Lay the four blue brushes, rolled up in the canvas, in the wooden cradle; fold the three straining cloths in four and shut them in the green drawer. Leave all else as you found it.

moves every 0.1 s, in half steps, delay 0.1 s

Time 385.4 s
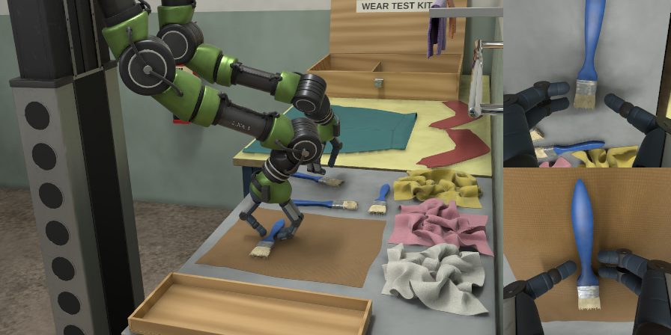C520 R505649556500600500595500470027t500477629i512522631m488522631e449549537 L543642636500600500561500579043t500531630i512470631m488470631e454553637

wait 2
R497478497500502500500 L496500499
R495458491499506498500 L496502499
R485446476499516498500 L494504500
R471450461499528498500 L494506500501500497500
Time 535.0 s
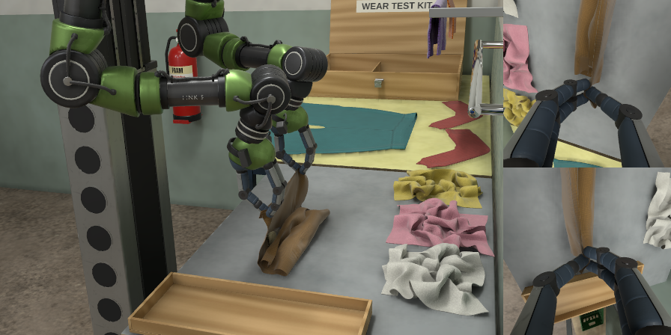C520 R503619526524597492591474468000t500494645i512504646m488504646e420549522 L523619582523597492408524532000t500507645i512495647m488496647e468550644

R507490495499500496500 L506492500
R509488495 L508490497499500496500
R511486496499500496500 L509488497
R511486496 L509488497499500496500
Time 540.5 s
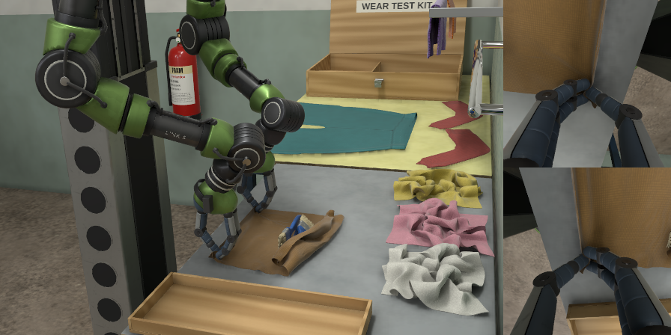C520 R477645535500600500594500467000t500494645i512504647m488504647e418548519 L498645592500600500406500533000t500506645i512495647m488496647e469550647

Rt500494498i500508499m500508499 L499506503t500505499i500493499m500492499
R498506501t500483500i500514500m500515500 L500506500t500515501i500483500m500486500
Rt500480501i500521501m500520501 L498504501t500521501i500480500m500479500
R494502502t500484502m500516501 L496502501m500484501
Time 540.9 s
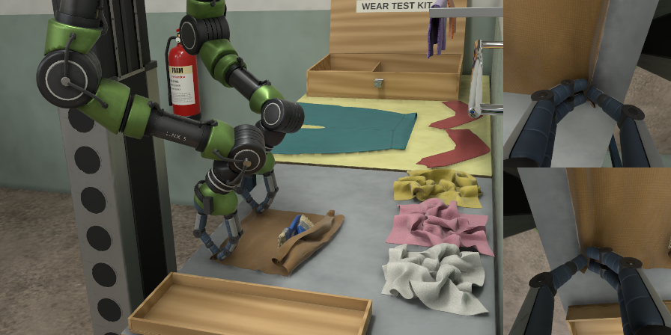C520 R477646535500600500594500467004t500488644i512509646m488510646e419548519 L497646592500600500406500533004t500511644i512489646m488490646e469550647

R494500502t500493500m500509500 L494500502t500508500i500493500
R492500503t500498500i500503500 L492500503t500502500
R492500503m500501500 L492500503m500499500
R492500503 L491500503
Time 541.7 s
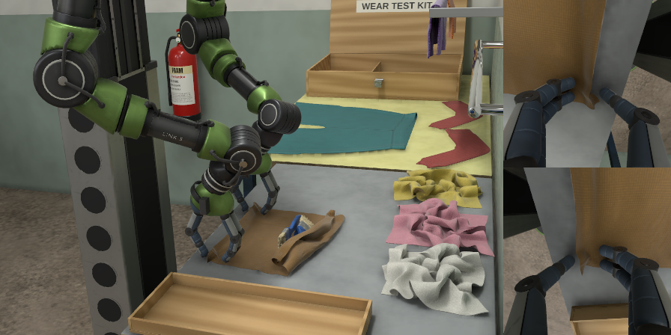C520 R475646536500600500594500467034t500474645i512525647m488525646e417548518 L495646592500600500406500533034t500526645i512475646m488475646e469549649

R494492502 L496490501
R498482501 L498482501
R502470499 L504470499
R506462498 L506462498
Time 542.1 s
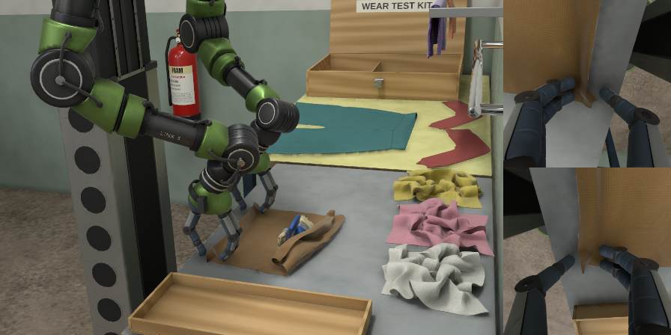C520 R474645536500600500594500467034t500474645i512525647m488525647e416548517 L495645593500600500406500533034t500526645i512475646m488475646e468549650

R506468498 L506468498
hold
hold
hold
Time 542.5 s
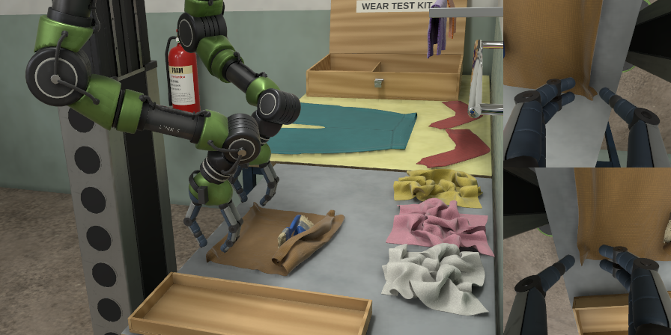C520 R475640536500600500594500467034t500474645i512525647m488525647e415547517 L495640592500600500406500533034t500526645i512475646m488475646e467549651

hold
R513494494499500498500 L516492497499500498500
R524488485 L531484491499500496500
R543480477498500494500 L555476483498500494500
R557474470498498494500 L572472477497500492500
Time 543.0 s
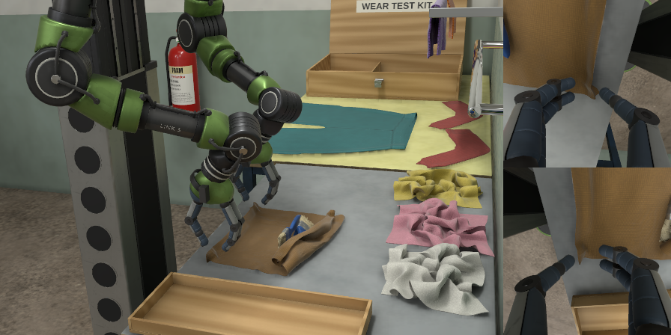C520 R476639535501600500594499467034t500474645i512525647m488525647e415547518 L497639592501600500406501533034t500526645i512475646m488475646e467549650

R566474464497498492500 L588476472497500492500
R572478462 L593482470
R574486464 L596492466
R577494465499500498500 L596498466
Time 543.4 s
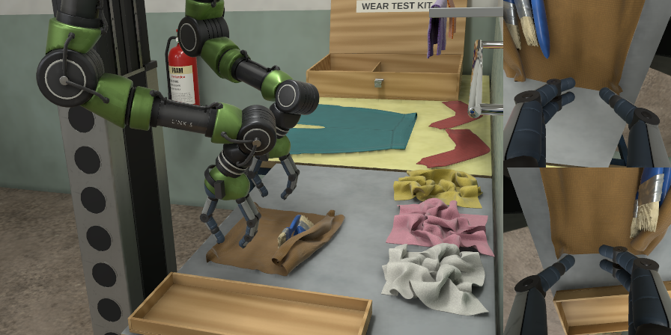C520 R486636530504600499594496467034t500474645i512525647m488525647e420549522 L510635588504600498406505533034t500526645i512475646m488475646e469551643

R577500467 L596502466
R578502469 L594504467
R572502471 L589504469
R565500473 L579504470
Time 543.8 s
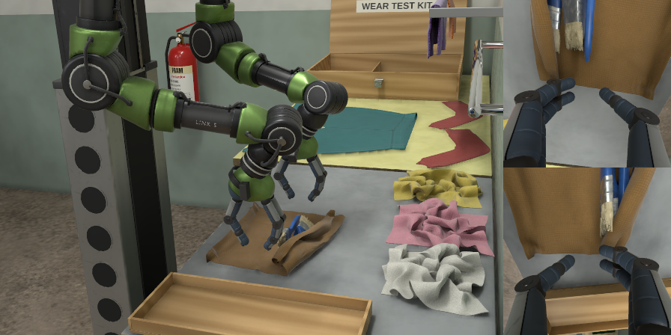C520 R498635524505600499594495467034t500474645i512525647m488525647e430551524 L525635583505600498406505533034t500526645i512475646m488475646e478553632

R552500478 L562502478
R537500485 L545502484
R521500493 L526500491
hold
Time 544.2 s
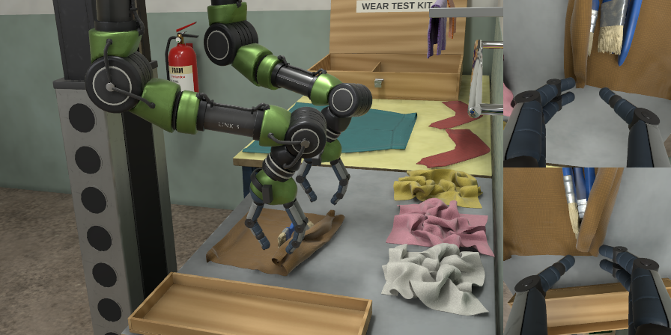C520 R508635521505600499594495467034t500474645i512525647m488525647e440553524 L537636579505600498406505533034t500526645i512475646m488475646e486553625

R502498499
hold
hold
L500504500t500499500i500501500m500501500
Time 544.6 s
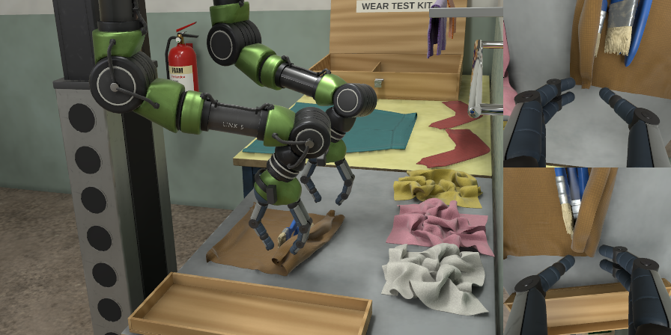C520 R509635520505600499594495467034t500474645i512525647m488525647e441553524 L538636578505600498406505533034t500526645i512475646m488475646e488553624

L501508497501500502500t500493498i500505499m500505499
L503514497501500504500t500498500i500501500m500502500
L502518495502500506500t500493498i500505499m500506499
R498500501 L502522495503500508500t500500501i500501500m500501500
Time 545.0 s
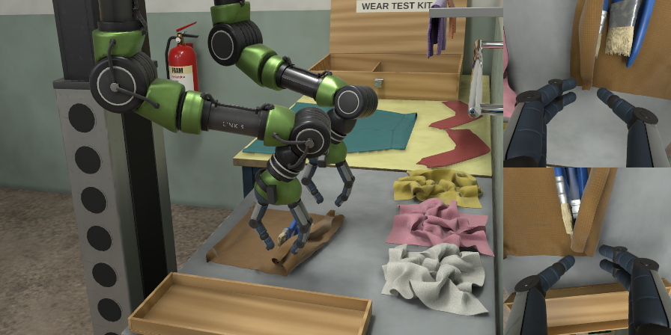C520 R509635520505600499594495467034t500474645i512525647m488525647e441553524 L539637578504600498406504533027t500522644i512478646m488478646e489553623

L502524495t500495499i500504499m500504499
L503526497501500504500t500503502i500498501m500498501
L499526498t500503501i500498501
L500524500
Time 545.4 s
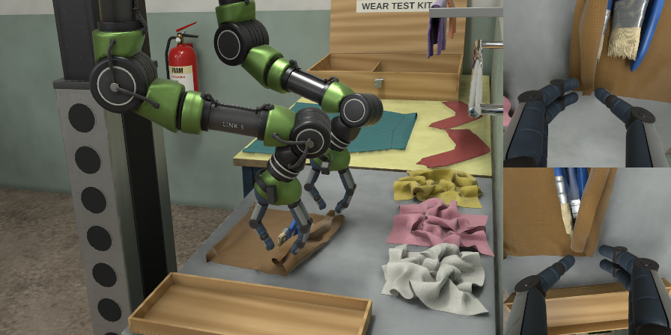C520 R509636520505600499594495467034t500474645i512525647m488525647e441553524 L539641577501600500406501533022t500520644i512480645m488480646e492552620

L498520501
L498516501500500500500
L498512501
hold
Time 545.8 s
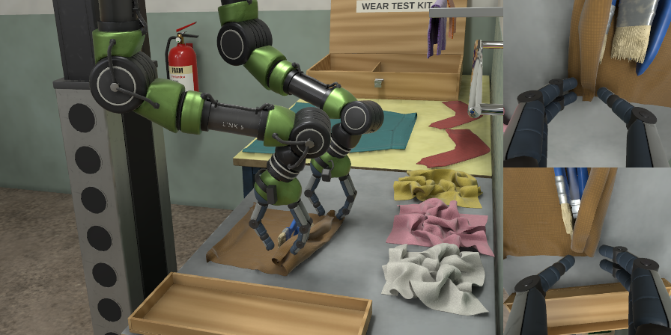C520 R509636520505600499594495467034t500474645i512525647m488525647e441553523 L539645577500600500406501533028t500523645i512478646m488478647e494552619

hold
hold
hold
L498500501t500495500i500505500m500505500
hold
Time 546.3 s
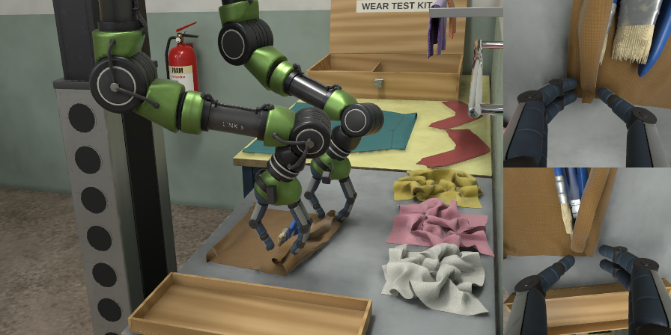C520 R509636520505600499594495467034t500474645i512525647m488525647e441553523 L539646577500600500406500533028t500523645i512478646m488478647e495552619

Lt500495500m500506500
Lt500495500i500505500m500506500
Lt500495500i500505500m500506500
Lt500495500i500505500m500506500
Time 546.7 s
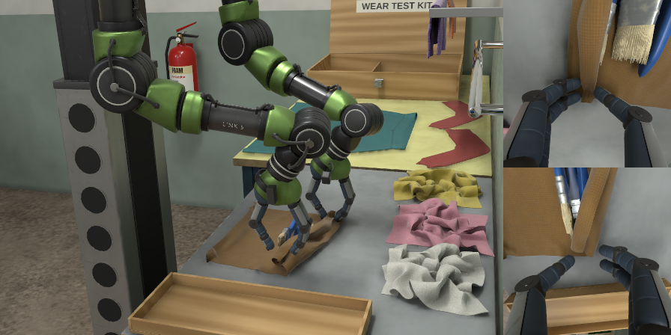C520 R509636520505600499594495467034t500474645i512525647m488525647e441553523 L539646577500600500406500533016t500517645i512483646m488484647e495552619

Lt500495500i500505500m500506500
Lt500495500i500505500m500506500
Lt500495500i500505500m500506500
Lt500495500i500505500m500506499
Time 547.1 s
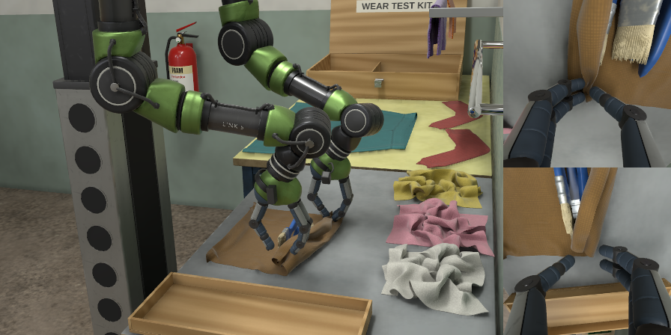C520 R509636520505600499594495467034t500474645i512525647m488525647e441553523 L539646577500600500406500533004t500511645i512489647m488491647e495552619

Lt500495500i500505500m500507499
Lt500494500i500505500m500507499
Lt500493499i500505500
Lt500498499i500506500m500503499
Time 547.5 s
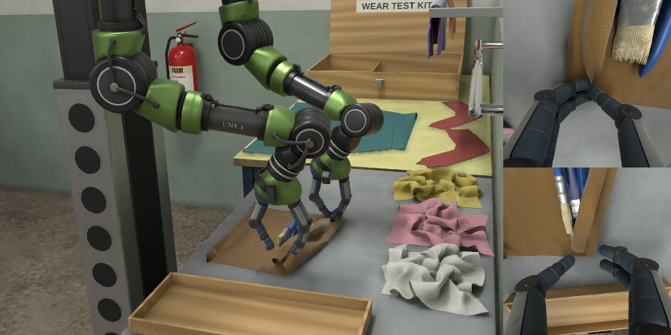C520 R509636520505600499594495467034t500474645i512525647m488525647e441553523 L539646577500600500406500533000t500509647i512494647m488495648e495552619

Lt500488495i500507497m500510496
Lt500480489i500514493m500517492
Lt500473484i500518489m500522488
Lm500521489
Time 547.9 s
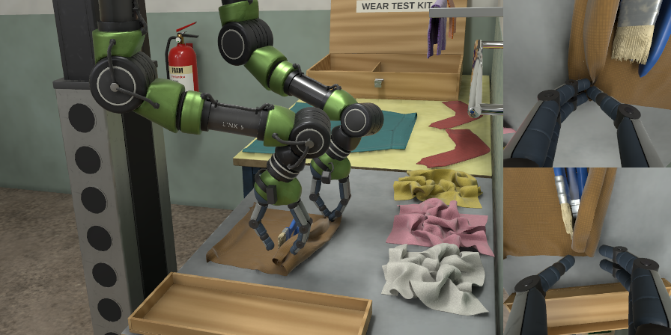C520 R509636520505600499594495467034t500474645i512525647m488525647e441553523 L539646577500600500406500533000t500508647i512496648m488495648e495552619

Li500518490
hold
hold
hold
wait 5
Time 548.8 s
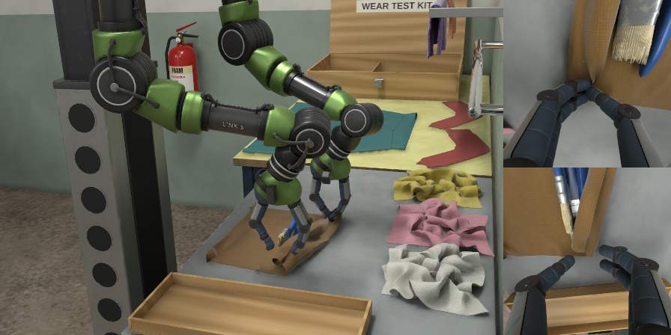C520 R509636520505600499594495467034t500474645i512525647m488525647e441553523 L539646577500600500406500533000t500507646i512496647m488496647e495552619

hold
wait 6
L498496501
L498492501
L498484501
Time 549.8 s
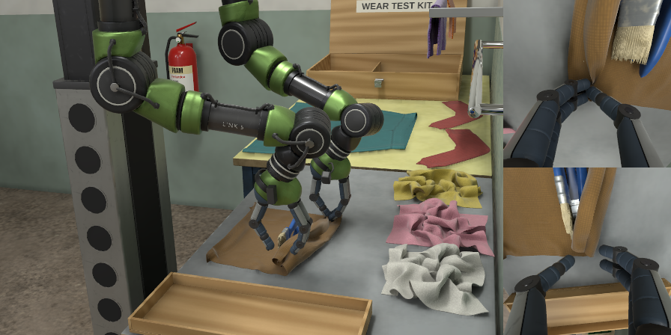C520 R509636520505600499594495467034t500474645i512525647m488525647e441553523 L539646577500600500406500533000t500507646i512496647m488496647e495552619

L498478501
L499474503
L497472503
L495472504
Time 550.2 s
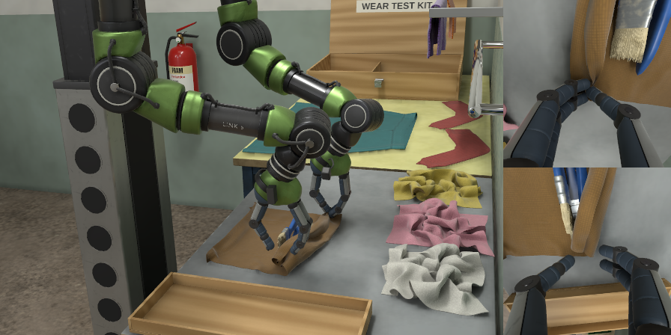C520 R509636520505600499594495467034t500474645i512525647m488525647e441553523 L539643577500600500406500533000t500507646i512496647m488496647e493552619

L492472503
hold
hold
L498496501
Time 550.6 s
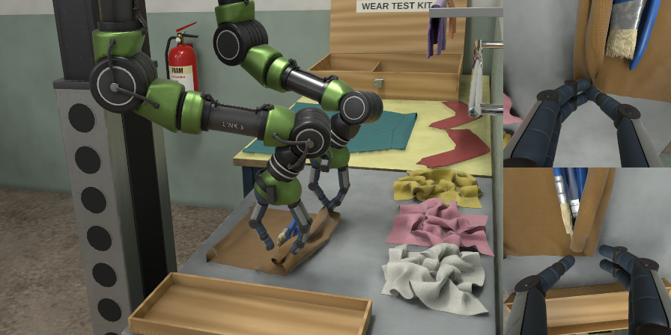C520 R509636520505600499594495467034t500474645i512525647m488525647e441553523 L539639577500600500406501533000t500507646i512496647m488496647e491553621

hold
hold
L498494501499500498500
L496490501498500494500
L493484505497500491500
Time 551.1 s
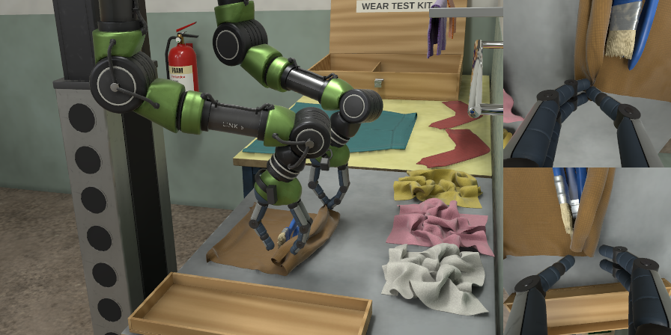C520 R509636520505600499594495467034t500474645i512525647m488525647e441553523 L539638577501600500406501533000t500507646i512496647m488496647e491553621

L491478505495500487500
L493474505495500485500
L491472505495500485500
L491474505494500483500
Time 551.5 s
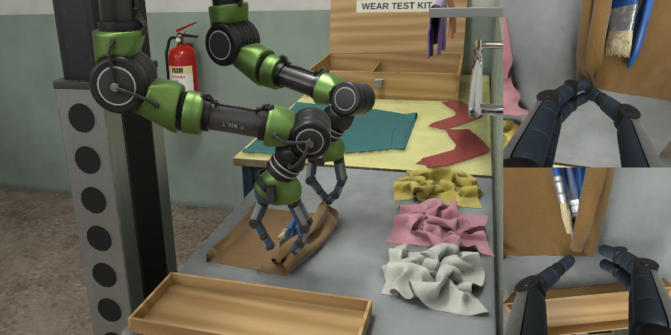C520 R509636520505600499594495467034t500474645i512525647m488525647e441553523 L538635577508600497406508533000t500507646i512496647m488496647e487553625

L489474506494500483500
L486476507494500483500
L484478508495500485500
L478482510495500487500
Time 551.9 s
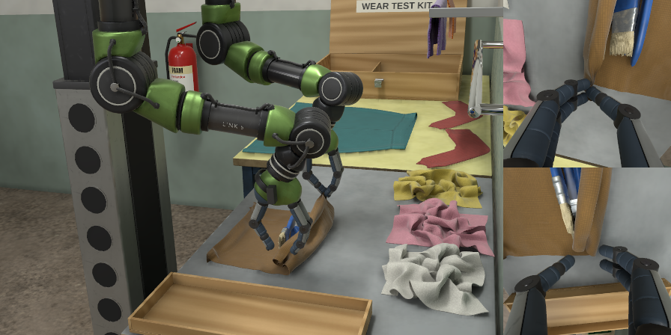C520 R509636520505600499594495467034t500474645i512525647m488525647e441553524 L537631578516598494407517533000t500507646i512496647m488496647e481553629

L476484510497500491500
L476488510495500493500
L474490511498500494500
L474494511498500494500
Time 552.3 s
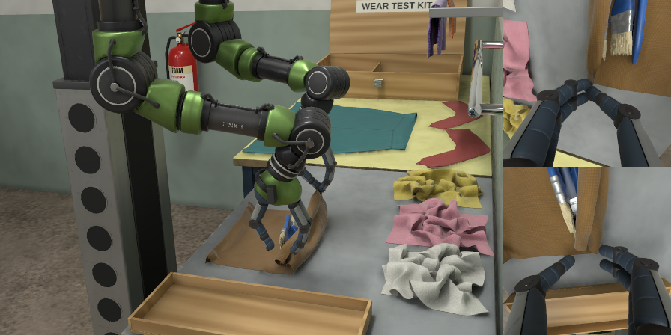C520 R509636520505600499594495467034t500474645i512525647m488525647e441553524 L533628579522597492408523532000t500507646i512496647m488496647e476552634

L472496512498500494500
L474498511498500494500
L476498510
L482498508499500496500
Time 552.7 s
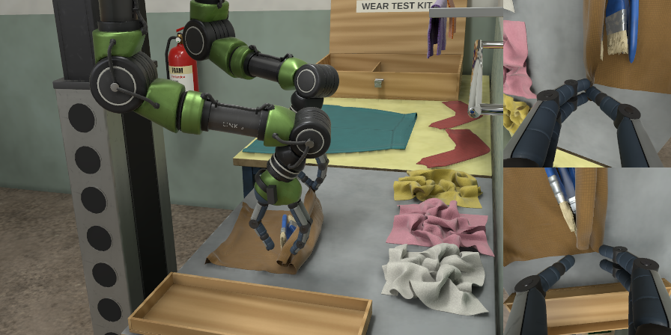C520 R509636520505600499594495467034t500474645i512525647m488525647e441553523 L530628581525597491409526532000t500507646i512496647m488496647e472552639

L486498507
hold
hold
hold
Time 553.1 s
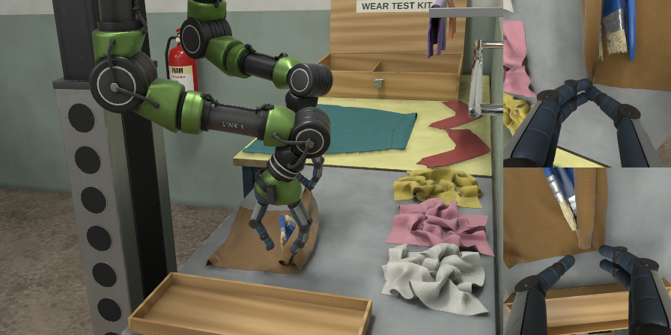C520 R509635520505600499594495467034t500474645i512525647m488525647e441553524 L528628582526596491409527532000t500507646i512496647m488496647e470551641

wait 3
L496500501
hold
hold
R499504503t500502500i500498500m500499500
R501508504501500502500t500506499i500495499m500496499 L498498501
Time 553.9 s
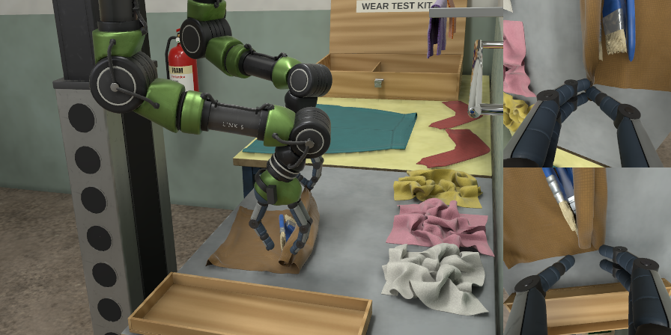C520 R509636520505600499594495467034t500474645i512525647m488525647e441553523 L527628582526596491409527532000t500507646i512496647m488496647e470551641

R502514506501500504500t500502500i500498500m500498500
R503518508500500506500t500505499i500495499m500495499
R501524510501500508500t500499500i500501500m500500501
R501524508
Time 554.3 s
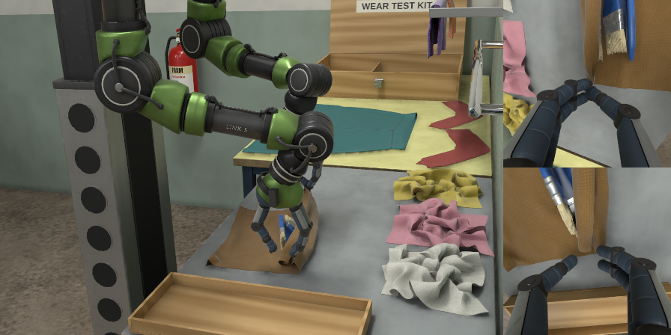C520 R509638521503600499594497467026t500478645i512521646m488522646e443553523 L527628582526596491409527532000t500507646i512496647m488496647e470551641

R502526506501500504500
R499526503
R499524503t500499501
R498522501
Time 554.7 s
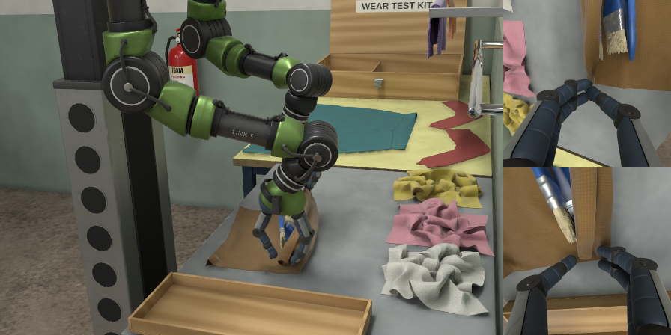C520 R510642522500600499595500467029t500477645i512523646m488523647e447553523 L527628582526596491409527532000t500507646i512496647m488496647e470551641

R498516501
R498512501
R498508501
hold
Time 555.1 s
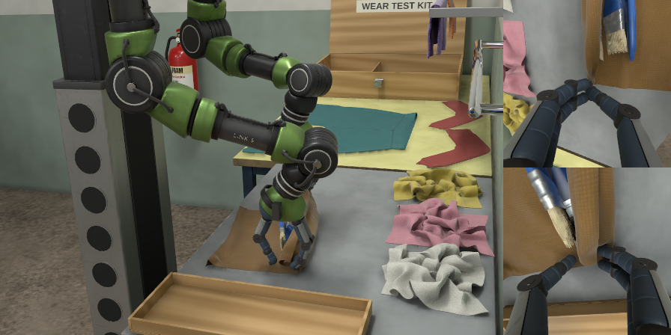C520 R510645522500600499595500467030t500476646i512523646m488523647e448553523 L527628582526596491409527532000t500507646i512496647m488496647e470551641

hold
hold
hold
hold
hold
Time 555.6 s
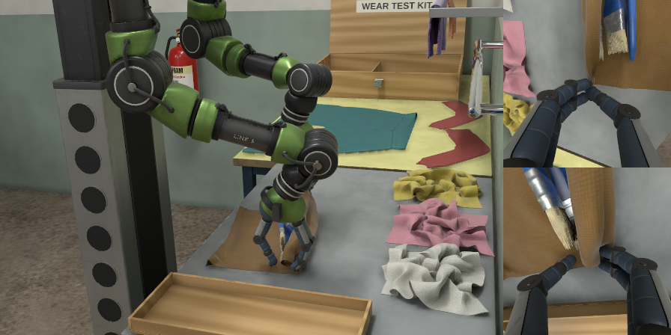C520 R510645522500600499595500467030t500476646i512523646m488523647e448553523 L527628582526596491409527532000t500507646i512496647m488496647e470551641

R496498501
hold
hold
hold
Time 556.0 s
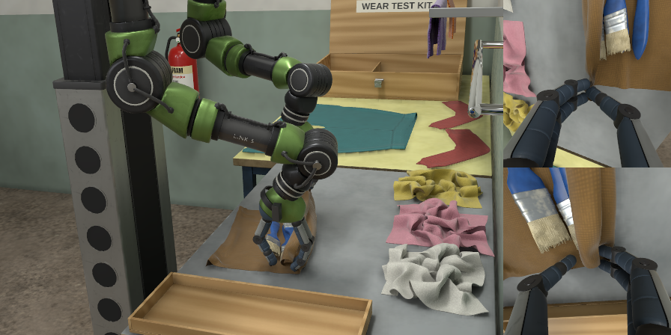C520 R509645522500600499595500467030t500476646i512523646m488523647e448553523 L527628582526596491409527532000t500507646i512496647m488496647e470551641

hold
hold
Rt500506500i500496501m500494500
Ri500496501
Rt500506500i500495500m500494500
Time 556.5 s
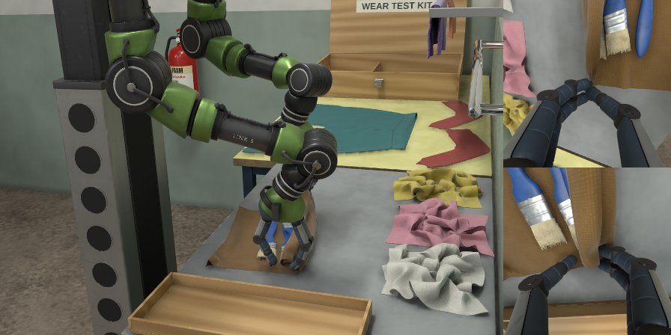C520 R509645522500600499595500467025t500479646i512521647m488520647e448553523 L527628582526596491409527532000t500507646i512496647m488496647e470551641

Rt500506500i500494500m500494500
Rt500506500i500494500m500494500
Rt500506500i500494500m500494500
Rt500506499i500494499m500494499
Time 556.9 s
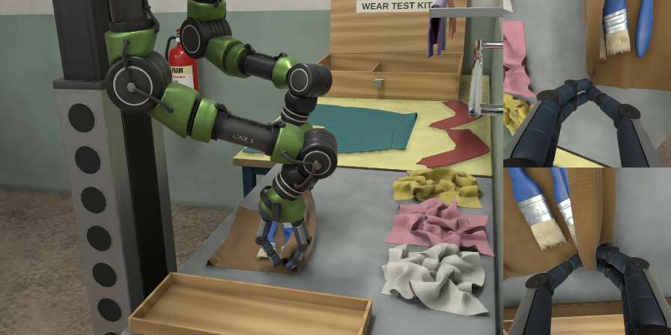C520 R509645522500600499595500467011t500486646i512515647m488513647e448553523 L527628582526596491409527532000t500507646i512496647m488496647e470551641

Rt500506499i500493499m500494499
Rt500505500i500494500m500494500
Rt500504500i500495500m500495500
Rt500504500i500495500m500495500
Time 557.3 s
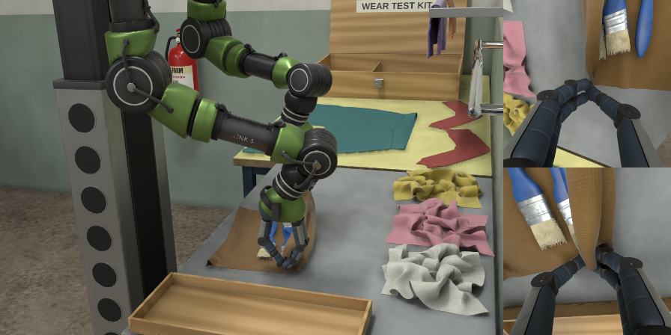C520 R509645522500600499595500467000t500493645i512508647m488507647e448553523 L527628582526596491409527532000t500507646i512496647m488496647e470551641

Rt500505500i500494500m500494500
Rt500505500i500494500
Rt500505498i500495498m500495498
Rt500515492i500487493m500488494
Rt500523487i500480490m500482491
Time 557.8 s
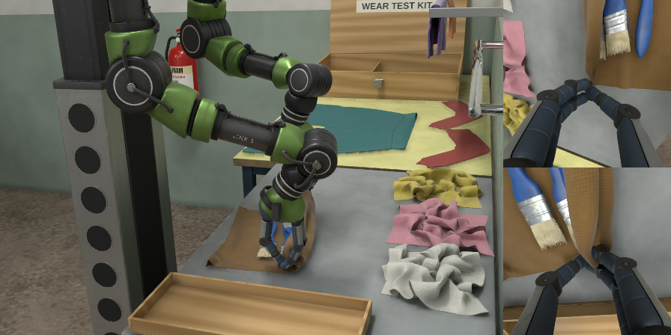C520 R509645522500600499595500467000t500494646i512506648m488502647e448553523 L527628582526596491409527532000t500507646i512496647m488496647e470551641

Rt500524486i500479489m500481490
hold
hold
hold
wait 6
